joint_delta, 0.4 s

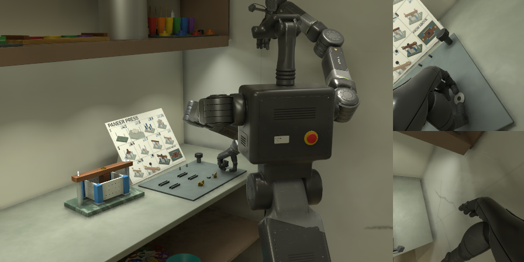R joints 128 15 -85 49 -93 95 -145, 566 -116 1407, 0 0 -100, 100 0 0, 96, tips 15 -12 123, 21 106 124, 4 106 125, -13 107 122, -28 104 102. L joints 79 7 -113 72 51 -82 123, 534 58 824, 0 0 -100, -72 -69 0, 9, tips 18 -29 107, 18 -62 108, 6 -44 66, -9 -40 59, -21 -40 54. Torso joints 349. Base. Camera -1399 559 1515, 96 -18 -24, -18 -98 -1

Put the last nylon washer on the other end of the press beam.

R500501500503500500502500 L558593499647512465523497t500498498i501505498m500499499r499499499l500498499 B500500500
